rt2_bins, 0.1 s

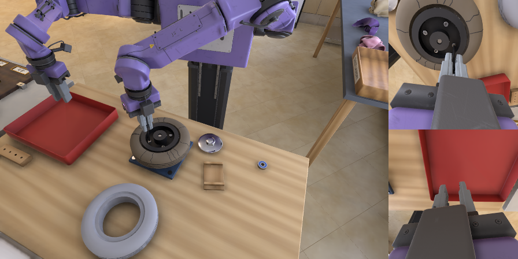R 431 -420 172, 0 0 -100, 0 -100 0, 25. L 473 -113 151, 0 0 -100, 74 -67 0, 8. Base. Camera 898 123 637, -67 -13 -73, -22 98 2

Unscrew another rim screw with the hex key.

0 128 128 128 128 128 128 188 128 129 128 128 128 83 255 128 128 128
